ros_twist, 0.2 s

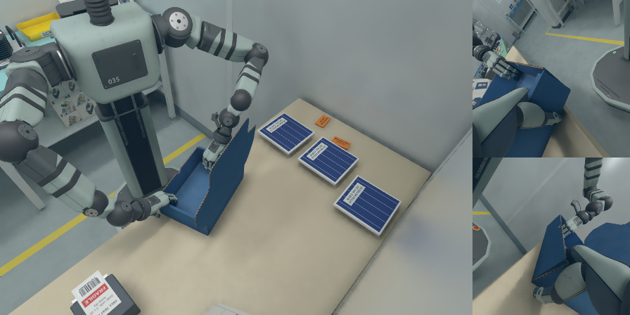R 432 -70 828, -5 20 -98, -26 94 20, 41, tips 11 12 105, 18 66 105, 3 65 106, -10 67 101. L 349 173 815, -2 16 -99, -18 97 16, 5, tips 14 -38 105, 17 -57 103, 4 -54 104, -10 -54 102. Base. Camera 991 -182 1710, -53 37 -76, 56 83 2

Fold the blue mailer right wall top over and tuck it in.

right_twist: {linear: {x: 0.077, y: 0.034, z: 0.001}, angular: {x: -0.33, y: -0.13, z: 0.51}}
right_gripper: {position: 0.041}
right_thumb: {thumb_x: 0.006, thumb_y: -0.014, thumb_z: -0.001}
right_index: {index_x: 0.000, index_y: -0.007, index_z: 0.000}
right_middle: {middle_x: 0.000, middle_y: -0.007, middle_z: -0.001}
right_ring: {ring_x: 0.001, ring_y: 0.018, ring_z: 0.002}
left_twist: {linear: {x: 0.000, y: 0.000, z: 0.000}, angular: {x: 0.00, y: 0.00, z: 0.00}}
left_gripper: {position: 0.000}
left_thumb: {thumb_x: 0.000, thumb_y: 0.007, thumb_z: 0.001}
left_index: {index_x: -0.004, index_y: -0.005, index_z: 0.000}
left_middle: {middle_x: 0.000, middle_y: -0.005, middle_z: 0.000}
left_ring: {ring_x: 0.000, ring_y: 0.000, ring_z: 0.000}
cmd_vel: {linear: {x: 0.000, y: 0.000}, angular: {z: 0.00}}
